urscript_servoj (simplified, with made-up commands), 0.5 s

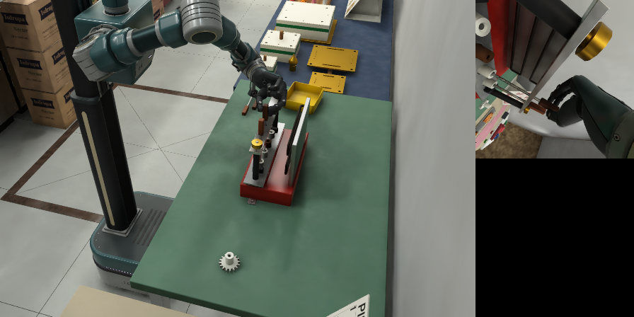R joints 117 0 -134 101 -118 115 -122, 542 -118 228, 0 -99 -11, 100 0 1, 12, tips 15 30 125, 24 57 126, 7 57 125, -10 40 66, -21 39 59. Torso joints 637. Base. Camera 733 -1131 918, -20 74 -65, 96 27 1
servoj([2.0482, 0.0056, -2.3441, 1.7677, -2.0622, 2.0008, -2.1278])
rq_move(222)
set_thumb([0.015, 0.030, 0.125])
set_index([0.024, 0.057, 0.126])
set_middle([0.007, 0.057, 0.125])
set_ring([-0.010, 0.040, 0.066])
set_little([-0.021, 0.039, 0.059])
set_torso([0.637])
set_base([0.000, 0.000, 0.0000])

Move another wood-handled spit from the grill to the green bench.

servoj([2.2728, 0.0654, -2.2562, 1.7821, -1.9987, 1.9831, -2.3347])
rq_move(255)
set_thumb([0.016, 0.043, 0.121])
set_index([0.023, 0.053, 0.124])
set_middle([0.006, 0.051, 0.124])
set_ring([-0.010, 0.040, 0.061])
set_little([-0.020, 0.040, 0.054])
set_base([0.000, 0.000, -0.0001])
